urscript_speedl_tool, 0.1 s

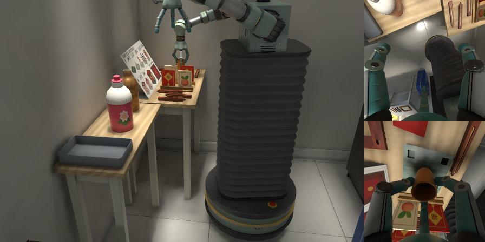R -15 608 2125, 0 100 1, 87 0 -49, 45, tips 0 -31 146, 26 15 146, -26 15 146. L -45 262 1468, 0 100 0, -2 0 100, 142, tips 0 82 147, 71 -41 147, -71 -41 147. Base. Camera 1465, -1 45 89, 100 2 0

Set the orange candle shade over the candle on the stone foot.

speedl(in_tool([-0.001, 0.000, 0.016, 0.00, 0.00, 0.00]), a=5) # right
rq_move(202) # right
set_thumb([0.000, 0.000, 0.000]) # right
set_index([0.000, 0.000, 0.000]) # right
set_middle([0.000, 0.000, 0.000]) # right
speedl(in_tool([0.000, 0.000, 0.000, 0.00, 0.00, 0.00]), a=5) # left
rq_move(0) # left
set_thumb([0.000, 0.000, 0.000]) # left
set_index([0.000, 0.000, 0.000]) # left
set_middle([0.000, 0.000, 0.000]) # left
set_base([0.000, 0.000, 0.00])
